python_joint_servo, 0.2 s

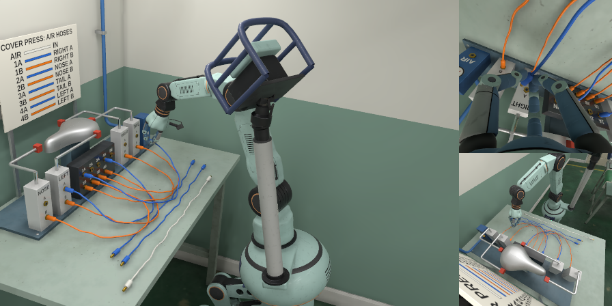R joints 20 5 94 9 49 -105, 520 -163 146, 34 -7 -94, 16 99 -2, 6, tips 0 -23 146, 1 1 146, -8 1 149. Torso joints 84. Base. Camera -205 1296 919, 23 -87 -44, -95 -30 10
arm.servo_j([0.354, 0.090, 1.638, 0.161, 0.851, -1.830])
arm.gripper.move(0.006)
arm.move_thumb(0.000, -0.023, 0.146)
arm.move_index(0.001, 0.001, 0.146)
arm.move_middle(-0.008, 0.001, 0.149)
torso.move(0.084)
base.move(0.000, 0.000, 0.000)

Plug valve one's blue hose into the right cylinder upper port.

arm.servo_j([0.344, 0.177, 1.563, 0.235, 0.854, -1.998])
arm.gripper.move(0.033)
arm.move_thumb(0.000, 0.003, 0.132)
arm.move_index(-0.030, -0.018, 0.115)
arm.move_middle(0.031, -0.017, 0.113)
